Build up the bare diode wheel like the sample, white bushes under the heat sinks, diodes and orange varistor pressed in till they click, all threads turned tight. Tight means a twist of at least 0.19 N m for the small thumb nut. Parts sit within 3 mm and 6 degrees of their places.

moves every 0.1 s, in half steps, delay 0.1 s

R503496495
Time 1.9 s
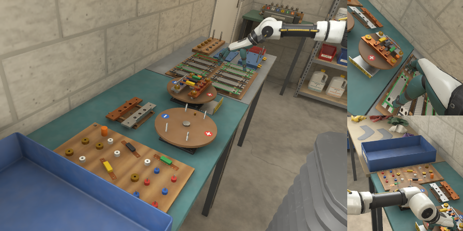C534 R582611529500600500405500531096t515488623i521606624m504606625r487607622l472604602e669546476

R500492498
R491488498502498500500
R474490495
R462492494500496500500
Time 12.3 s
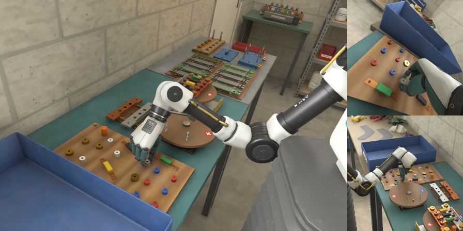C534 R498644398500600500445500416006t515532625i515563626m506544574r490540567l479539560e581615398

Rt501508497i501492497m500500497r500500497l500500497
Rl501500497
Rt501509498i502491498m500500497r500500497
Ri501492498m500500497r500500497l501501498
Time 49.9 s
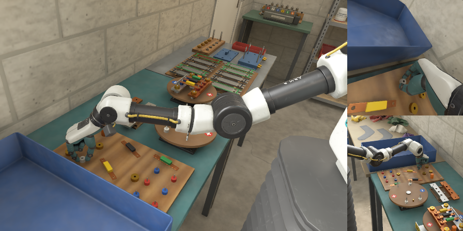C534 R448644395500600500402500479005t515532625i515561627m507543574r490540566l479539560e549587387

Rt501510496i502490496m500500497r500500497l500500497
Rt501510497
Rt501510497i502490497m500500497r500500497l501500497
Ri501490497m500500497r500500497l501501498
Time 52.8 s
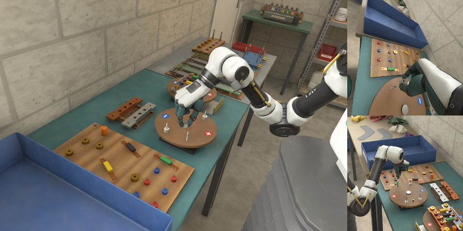C534 R526617417500600501410500456004t515533624i516560626m507545563r490542556l478542551e613613433

R506512499
R499508496
hold
hold
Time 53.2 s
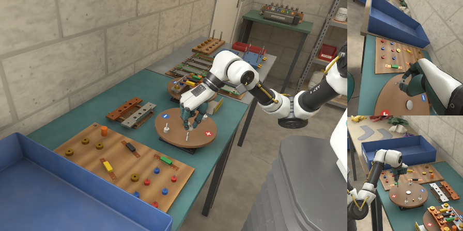C534 R529620417500600500411500455004t515533624i516560626m507545563r490542556l478542551e619610437

hold
hold
hold
R495498497
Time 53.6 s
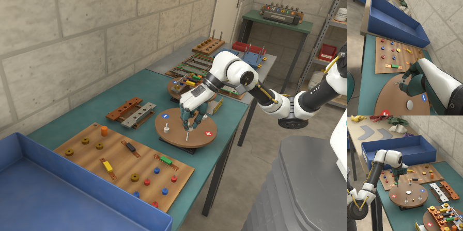C534 R529621418500600500411500455004t515533624i516560626m507545563r490542556l478542551e619610437

hold
hold
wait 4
R500500498
R497504496
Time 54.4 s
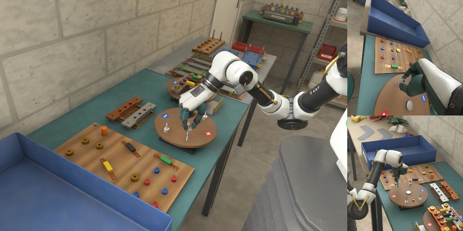C534 R529621417500600500411500455004t515533624i516560626m507545563r490542556l478542551e618611436

R497508496
R499506496
R500504498
R500502498
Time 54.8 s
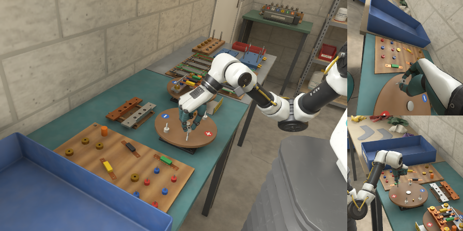C534 R528622417500600500411500455004t515533624i516560626m507545563r490542556l478542551e619612435

R499504496
R499506496
R499508496
R500508498
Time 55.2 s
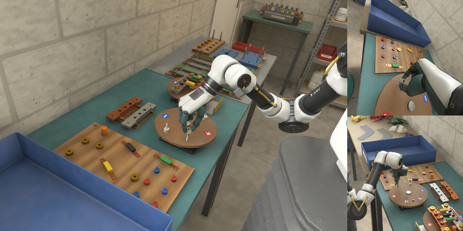C534 R528624417500600500411500455004t515533624i516560626m507545563r490542556l478542551e619612434

R500510498
R500510498
R499508496
R499508496
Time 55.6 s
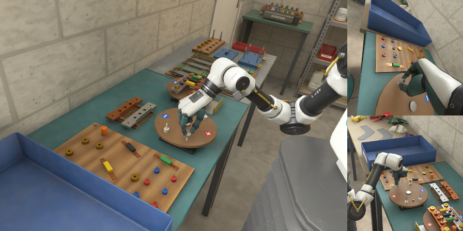C534 R528626418500600500411500455004t515533624i516560626m507545563r490542556l478542551e620613433

R500508498
R500508498
R500508498
R500508498
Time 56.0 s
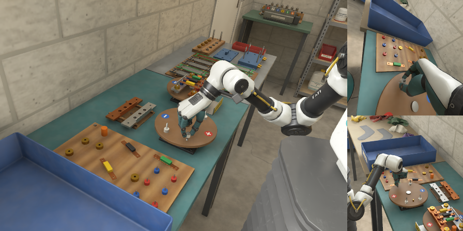C534 R529628417500600500411500455004t515533624i516560626m507545563r490542556l478542551e621614431

R500508498
R499508496
R499508496
R499508496
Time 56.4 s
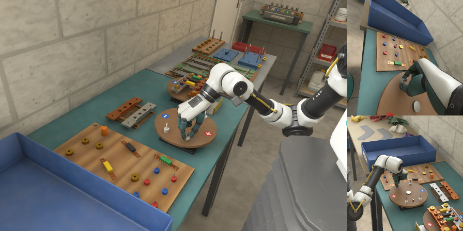C534 R528630418500600500411500455004t515533624i516560626m507545563r490542556l478542551e621615430

R500506498
hold
hold
hold
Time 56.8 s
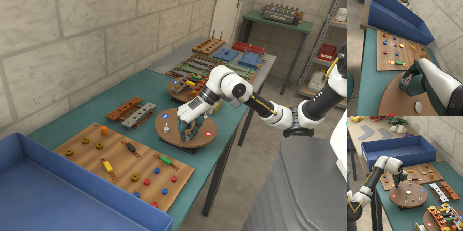C534 R528632417500600500411500455004t515533624i516560626m507545563r490542556l478542551e622615429

Rt501505499i501495499r500501500
R500494498t499500500i500499500r500500499
R500492498t500498500i500502500r500499500
R500488498t500496500i499504500r500499500
R499478496t500494499i499507499m500500502r500499502l500499501
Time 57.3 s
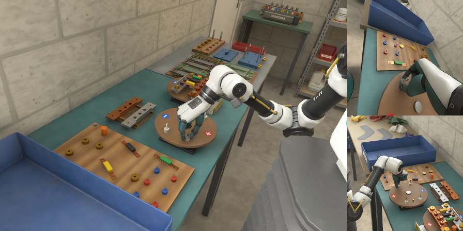C534 R529631418500600500411500455006t515531625i515561626m507545563r490542556l478542551e622615429

R499466496t500496500m500499505r500499503l501497503
R499462496t500499500i500503499m500499504r500499507l500499504
R500464498m499499507l501499503
R500476498
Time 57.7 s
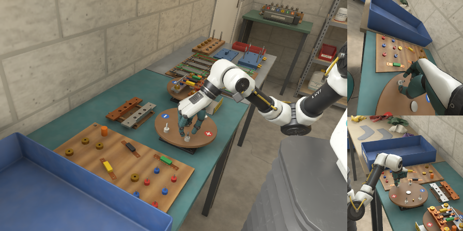C534 R529626417500600500411500455014t515526624i515567625m507544567r490540560l478540554e620613432

Rm500500505r500500502l500500503
Rr500500502
Rr500500502l500500503
hold
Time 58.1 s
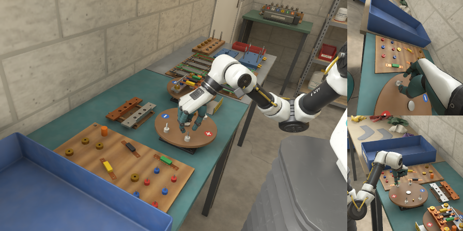C534 R529623418500600500411500455013t515527624i515568625m507543573r490540564l478540557e619612435

Rt500496501i500505502m499500505
Rt500484502i501516503m499504522
Rt500471501i504528501m498527543
Rt500468498i508530498m497551544r500500501
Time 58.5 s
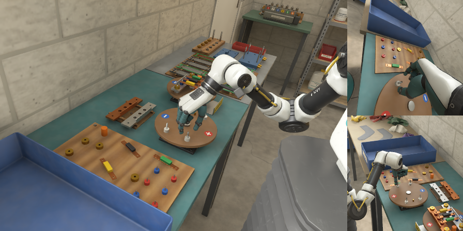C534 R529623418500600500411500455030t515517626i516580628m506544590r490540565l478539559e619612435

Rt500477496i506521496m500549526l501500501
Rt500488497i504509497m503534505
Ri502503499m503518500
hold
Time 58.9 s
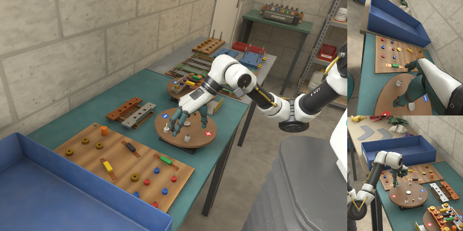C534 R529623418500600500411500455096t515489623i523603625m506600625r490540566l479539560e619612435

Rm500504500
hold
R496492499t500517502i500489501m500488500
R491482504500502500500
R473478520500512500500t500514501i500489500m500488500
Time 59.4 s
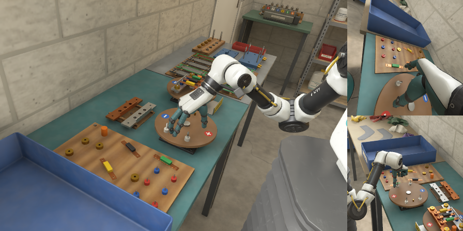C534 R528623418500600500411500455095t515492624i524601626m506603625r490540566l479539560e619612435

R448478544502524500500t500510500i500492499m500488500
R427486560502534500500t500511500i500491500m500488500
R417494570500538500500t500505500i500490500m500488500
R417502572500538500500t500503500i500496500m500495500
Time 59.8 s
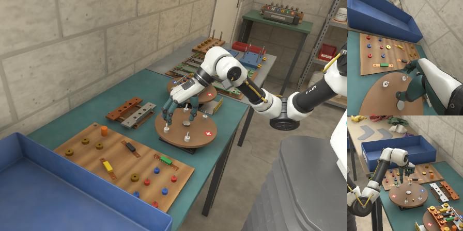C534 R519619426500600500405500469060t515510625i523586626m506585626r490540566l479539560e609611435

R417506572502538502500t500502500i500496500m500497500
R415510573502540502500i500497500
R417514572502540502500t500501500i500499500m500498500
R417518572502540502500t500506499i500496499m500496499r500501498l500500498
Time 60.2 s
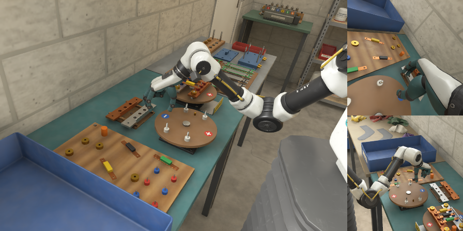C534 R502621442500600499400500496050t515514625i523580626m506579626r490540566l479539560e594610430

R419522572502540502500t500502500i500498500m500498500r500500499l500500499
R419524572502540502500i501500500m500501500l500500501
R420528570502538502500t500498500i500501500r500500501l500500501
R426532564502536502500i500501500
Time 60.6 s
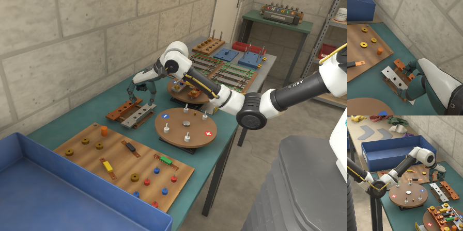C534 R484626458500600499403501524046t515516625i524577626m506577625r490540565l479539559e577605425

R434536557502532502500
R450534545502526502500
R469532527502516502500
R486526513502508502500
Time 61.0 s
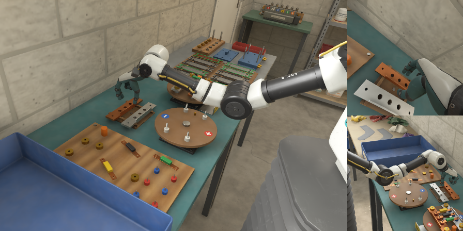C534 R470633470500600499411501546048t515515624i524578626m506578625r490540566l479539560e563594423

R497516505
R500506500
hold
hold
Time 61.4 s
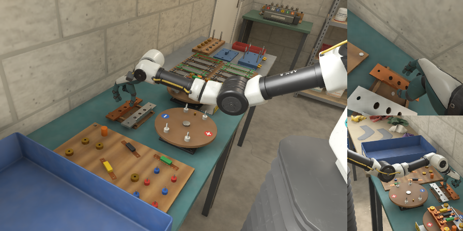C534 R468638472500600500413500549048t515515624i524578626m506578625r490540566l479539560e560591422

hold
hold
R504496497
R505496497
R506494499
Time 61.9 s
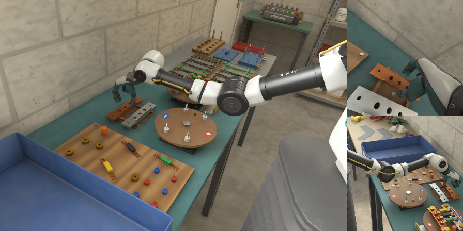C534 R468638472500600500413500549048t515515624i524578626m506578625r490540566l479539560e560592422

hold
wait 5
R501498496
R503504495
R503506495
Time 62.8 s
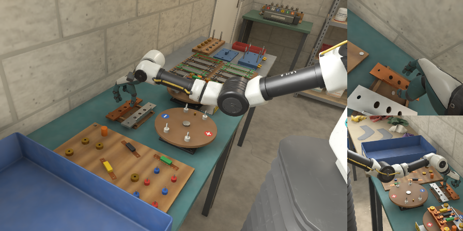C534 R468638472500600500413500549048t515515624i524578626m506578625r490540566l479539560e560592422

R503508495
R501508494
R503508493500498500500
R501508496
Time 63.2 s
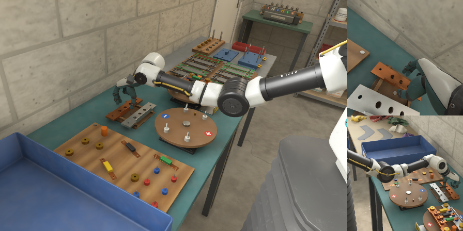C534 R469641472500600500413500549048t515515624i524578626m506578625r490540566l479539560e560592422

R502508498
R502508498
R504504497
R504502497
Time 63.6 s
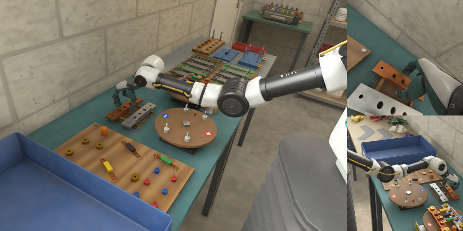C534 R468643471500600500412500548048t515515624i524578626m506578625r490540566l479539560e560592421

hold
R502498498
hold
hold
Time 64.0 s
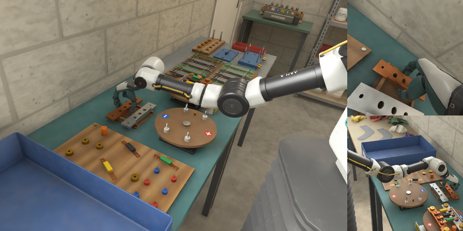C534 R469644471500600500412500548048t515515624i524578626m506578625r490540566l479539560e560592421

Rt500504500i500496500m500496500
R502498500t500505500i500495500m500495500
Rt500505500i500495500m500495500
Rt500504500i500494500m500495500
R504494497t500504500i500494500m500495500
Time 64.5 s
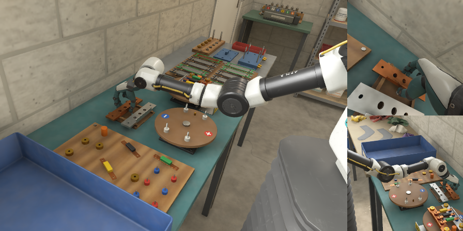C534 R468644472500600500412500548039t515519624i524574626m506574625r490540566l479539560e560592421

Rt500504499i500497499m500498499
Rt501516497i499493498m500493498r500500498l500500498
R504492497t502527493i498488497m499489496r500500497
R504482497t503530491i498486496m499486495r500500497l501500497
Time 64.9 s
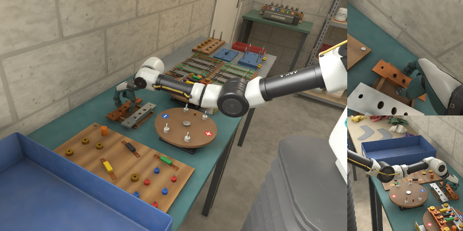C534 R469644472500600500412500548036t515521624i524572625m506572625r490540566l478539559e560592421

R505468495t503530491i498483496m499485495r500500497
R520446486m500484495r500500497l501501498
R539432473r500500497l501501498
R562426463t503530490m500485495r500500497l500500498
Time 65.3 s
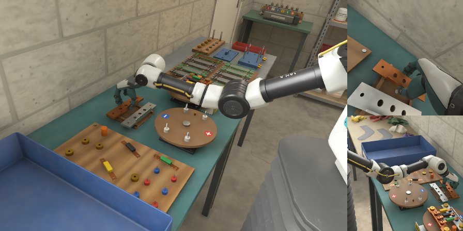C534 R470640470500600500412500548034t515522625i523571625m506571625r490540562l479540556e563595422

R576432454l500500498
R588442449500498498500r500501497l500500498
R591450448500498498500
R595456448m499485494l500501498
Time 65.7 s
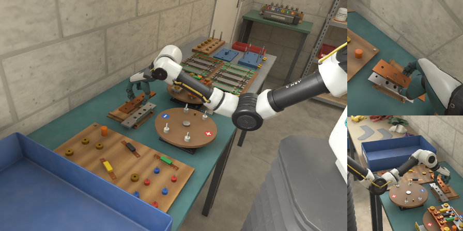C534 R485628462500600500412500548034t515522624i523571626m507571626r490540558l479540553e577606423

R599462447500498500500
R601468446r500501499
R604472448
R604476448
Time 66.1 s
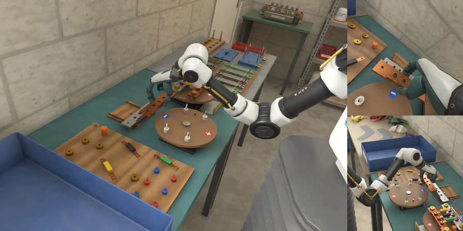C534 R505621451499600501412499547034t515522624i523571626m506571625r490541557l478541551e594613424

R604480448500498498500r499501499l500501500
R600486451
R594494452
R576504462
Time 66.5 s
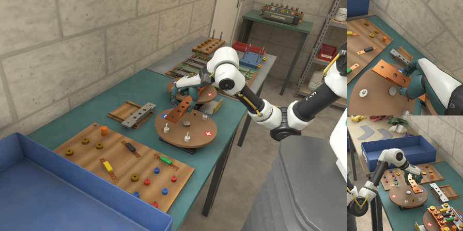C534 R526618441499600501411499546034t515522624i523571626m506571625r490542556l478542551e613616426

R550512473
R525514485
R507510493
R499504496
